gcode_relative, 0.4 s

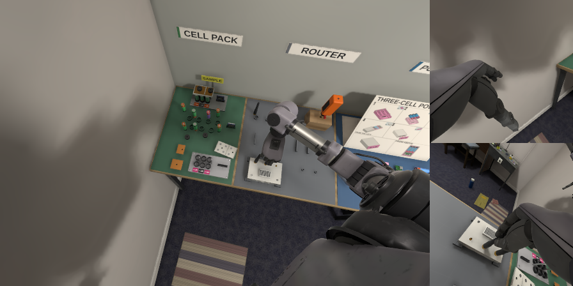R 238 -385 128, 0 0 -100, -59 81 0, 3, tips 14 36 125, 21 54 126, 5 54 125, -11 40 64, -27 38 58. L 196 293 269, 22 -20 -96, -89 -45 -11, 96, tips 15 12 123, 26 -105 124, 5 -106 125, -16 -106 122, -40 -102 103. Base. Camera 202 -37 960, 27 -24 -93, -66 -75 0

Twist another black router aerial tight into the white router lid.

T1 G91 G1 X-0.4 Y0.7 Z0.1 A-0.2 B0.0 C-35.4 S0.0
T1 M100 (thumb) 1.1 2.1 -1.4
T1 M100 (index) -0.1 -1.2 -0.5
T1 M100 (middle) 0.0 -2.8 -1.1
T1 M100 (ring) -0.1 0.1 -3.1
T1 M100 (little) -0.1 0.0 -2.6
